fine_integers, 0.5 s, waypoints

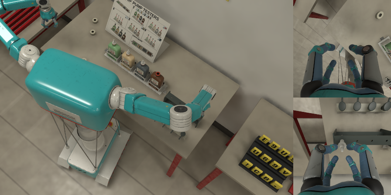R 232 -628 189, 1 0 -100, 86 50 1, 34, tips 0 -24 123, 24 0 123, 0 24 123, -24 0 123. L 349 363 279, -1 1 -100, 97 -24 -1, 50, tips 0 31 123, 32 0 123, 0 -32 123, -31 0 123. Base. Camera -539 -561 1796, 40 13 -91, 39 -92 4
23235,-62770,18903,15599,27171,14,3381,0,-2357,12340,2385,0,12336,0,2364,12338,-2357,0,12313,34935,36256,27920,-24641,-19295,42,4955,0,3125,12304,3152,0,12307,0,-3170,12288,-3128,0,12295,0,0,0

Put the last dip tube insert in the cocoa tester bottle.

23362,-62783,15822,15598,27164,2,3349,0,-2333,12346,2396,0,12332,0,2375,12333,-2367,0,12309,34960,36232,27919,-24628,-19280,59,4969,0,3109,12287,3116,0,12295,0,-3224,12291,-3200,0,12289,2,-3,-4
